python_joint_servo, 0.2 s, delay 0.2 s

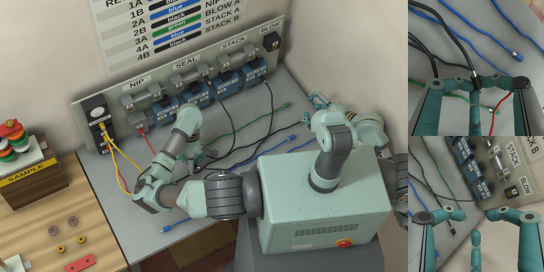R joints 1 23 -10 121 62 -62 62, 494 -135 190, 70 57 -43, 71 -59 38, 42, tips 0 -29 132, 25 15 132, -25 14 133. L joints 25 34 -36 97 103 -141 83, 388 277 47, -23 2 -97, -97 10 23, 10, tips 0 18 133, 8 -8 131, -6 -7 130. Torso joints 510. Base. Camera -505 324 1761, 51 -5 -86, -11 -99 -1
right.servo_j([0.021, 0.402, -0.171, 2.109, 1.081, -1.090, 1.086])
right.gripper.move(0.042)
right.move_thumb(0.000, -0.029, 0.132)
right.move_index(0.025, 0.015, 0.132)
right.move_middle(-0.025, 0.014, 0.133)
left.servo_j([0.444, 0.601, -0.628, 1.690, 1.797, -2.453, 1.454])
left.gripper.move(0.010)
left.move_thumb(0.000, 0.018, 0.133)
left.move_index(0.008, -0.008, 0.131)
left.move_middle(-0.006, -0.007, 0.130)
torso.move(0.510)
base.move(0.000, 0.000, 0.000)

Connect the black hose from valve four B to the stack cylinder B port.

right.servo_j([-0.007, 0.384, -0.160, 2.155, 1.029, -1.067, 1.058])
right.gripper.move(0.034)
right.move_thumb(0.000, -0.023, 0.132)
right.move_index(0.021, 0.013, 0.132)
right.move_middle(-0.021, 0.011, 0.133)
left.servo_j([0.441, 0.611, -0.657, 1.760, 1.789, -2.459, 1.513])
left.gripper.move(0.000)
left.move_thumb(0.000, 0.009, 0.128)
left.move_index(0.003, -0.002, 0.126)
left.move_middle(0.000, -0.001, 0.126)
